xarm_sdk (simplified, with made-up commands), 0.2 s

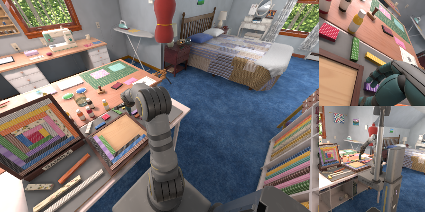R 519 -165 74, -12 6 -99, 88 -45 -14, 28, tips 12 19 105, 20 60 106, 6 60 105. Base. Camera -4 99 669, 49 -52 -70, -73 -69 0
arm.set_servo_cartesian([519.0, -165.3, 74.4, -172.1, -0.1, 62.8])
arm.set_gripper_position(296)
arm.move_thumb(12.3, 19.2, 104.6)
arm.move_index(19.7, 59.9, 105.6)
arm.move_middle(5.6, 60.0, 105.2)
base.move(0.0, 0.0, 0.0)

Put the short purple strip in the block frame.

arm.set_servo_cartesian([531.1, -207.0, 71.1, -175.5, -0.2, 73.8])
arm.set_gripper_position(295)
arm.move_thumb(12.5, 19.1, 104.7)
arm.move_index(19.7, 59.8, 105.6)
arm.move_middle(5.6, 60.0, 105.1)
base.move(0.0, -0.2, 0.0)
